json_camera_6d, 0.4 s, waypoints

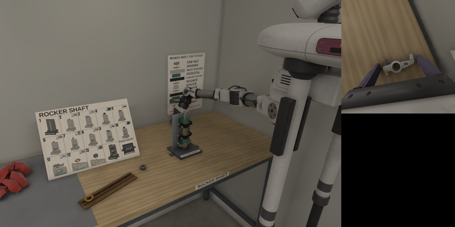R 27 68 1516, -41 89 19, -38 -36 85, 96. Base. Camera 654, 1 -93 -38
{"arm": {"position": [0.027, 0.068, 1.516], "rotation": [-0.831, -0.274, -0.484, -0.379, -0.358, 0.853], "gripper": 0.096}, "base": [0.000, 0.000, 0.000]}

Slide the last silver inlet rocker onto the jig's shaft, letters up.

{"arm": {"position": [0.027, 0.068, 1.516], "rotation": [-0.831, -0.273, -0.484, -0.379, -0.359, 0.853], "gripper": 0.074}, "base": [0.000, 0.000, 0.000]}
